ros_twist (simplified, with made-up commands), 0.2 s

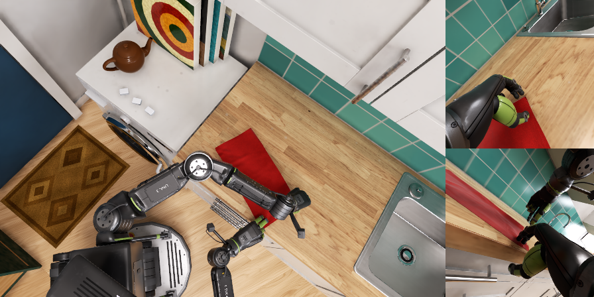R 536 145 903, 52 23 -82, 74 35 57, 56, tips 15 12 124, 24 82 125, 6 82 125, -10 40 66, -21 39 59. L 687 183 972, 7 -11 -99, -94 -35 -3, 37, tips 15 -21 124, 24 -73 125, 6 -73 125, -10 -40 66, -21 -39 59. Camera 279 129 2083, 14 28 -95, 98 -14 10

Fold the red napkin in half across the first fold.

right_twist: {linear: {x: -0.013, y: -0.055, z: -0.001}, angular: {x: 0.00, y: 0.00, z: 0.00}}
right_gripper: {position: 0.055}
right_thumb: {thumb_x: 0.000, thumb_y: 0.000, thumb_z: 0.000}
right_index: {index_x: 0.000, index_y: 0.000, index_z: 0.000}
right_middle: {middle_x: 0.000, middle_y: 0.000, middle_z: 0.000}
right_ring: {ring_x: 0.000, ring_y: 0.000, ring_z: 0.000}
right_little: {little_x: 0.000, little_y: 0.000, little_z: 0.000}
left_twist: {linear: {x: 0.000, y: 0.000, z: 0.000}, angular: {x: 0.00, y: 0.00, z: 0.00}}
left_gripper: {position: 0.038}
left_thumb: {thumb_x: 0.000, thumb_y: 0.000, thumb_z: 0.000}
left_index: {index_x: 0.000, index_y: 0.000, index_z: 0.000}
left_middle: {middle_x: 0.000, middle_y: 0.000, middle_z: 0.000}
left_ring: {ring_x: 0.000, ring_y: 0.000, ring_z: 0.000}
left_little: {little_x: 0.000, little_y: 0.000, little_z: 0.000}
